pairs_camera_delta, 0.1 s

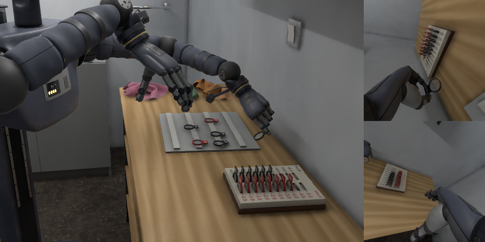R -42 -47 906, -3 92 39, 95 15 -29, 96, tips 15 -12 123, 21 106 124, 4 106 125, -13 107 122, -28 104 102. L 271 28 1276, 60 72 35, -8 -38 92, 9, tips 15 -30 124, 15 -63 125, 7 -45 65, -10 -41 58, -22 -41 52. Base. Camera 627, 3 -92 -39

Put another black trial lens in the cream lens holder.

R: position x=+0 y=+0 z=+0 | L: position x=+10 y=+18 z=-51 rotation rx=+0.3 ry=+1.5 rz=-4.8 grip=-9 thumb thumb_x=+0 thumb_y=-7 thumb_z=-2 index index_x=+1 index_y=+7 index_z=-2 middle middle_x=+0 middle_y=+0 middle_z=+0 ring ring_x=+0 ring_y=+0 ring_z=+0 little little_x=+0 little_y=+0 little_z=+0 | base forward=+0 left=+0 turn_left=+0.0
